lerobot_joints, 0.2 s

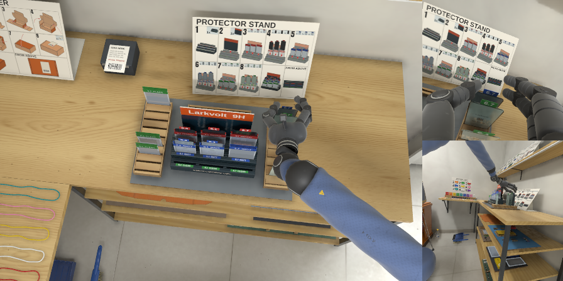R joints 120 38 -125 96 -41 -38 -139, 1078 -284 1056, 90 -13 -41, -2 -97 26, 43, tips 0 -34 177, 15 32 178, -15 32 178. Torso joints 534. Base. Camera 518 -47 2200, 36 0 -93, 1 -100 0
{"j1.pos": 119.8, "j2.pos": 37.6, "j3.pos": -124.7, "j4.pos": 96.2, "j5.pos": -40.6, "j6.pos": -37.6, "j7.pos": -138.9, "grip.pos": 28, "thumb_x.pos": 0.0, "thumb_y.pos": -33.7, "thumb_z.pos": 176.6, "index_x.pos": 15.2, "index_y.pos": 32.2, "index_z.pos": 177.9, "middle_x.pos": -15.2, "middle_y.pos": 32.2, "middle_z.pos": 177.9, "t1.pos": 534.2, "forward.pos": 0.0, "left.pos": 0.0, "turn_left.pos": 0.0}

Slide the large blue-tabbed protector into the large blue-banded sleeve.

{"j1.pos": 119.1, "j2.pos": 37.7, "j3.pos": -125.0, "j4.pos": 96.5, "j5.pos": -39.7, "j6.pos": -38.5, "j7.pos": -139.1, "grip.pos": 25, "thumb_x.pos": 0.0, "thumb_y.pos": -31.2, "thumb_z.pos": 176.6, "index_x.pos": 15.2, "index_y.pos": 29.2, "index_z.pos": 177.9, "middle_x.pos": -15.2, "middle_y.pos": 29.2, "middle_z.pos": 177.9, "t1.pos": 534.2, "forward.pos": -0.1, "left.pos": 0.0, "turn_left.pos": 0.0}
